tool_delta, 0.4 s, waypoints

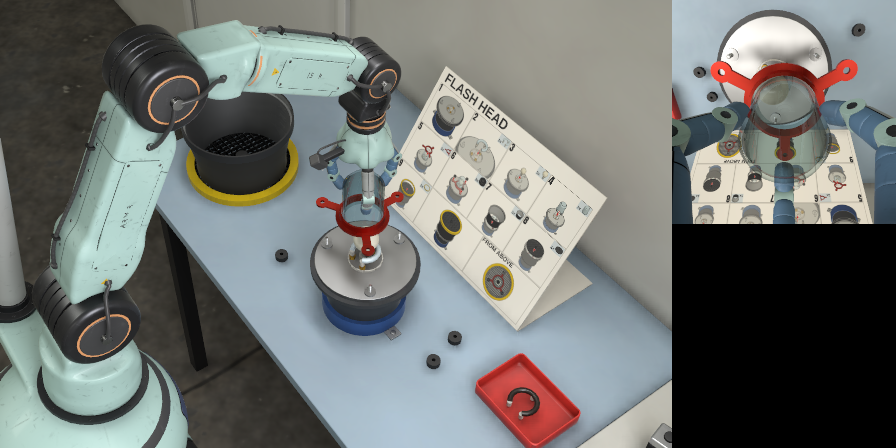R 45 1120 1064, 0 100 0, -9 0 100, 63, tips 0 -39 146, 35 19 146, -35 20 146. Base. Camera 1408, 0 75 66, 100 0 0

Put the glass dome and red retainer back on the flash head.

R494485537501500500486t500516496i480489494m521487493 B500500500
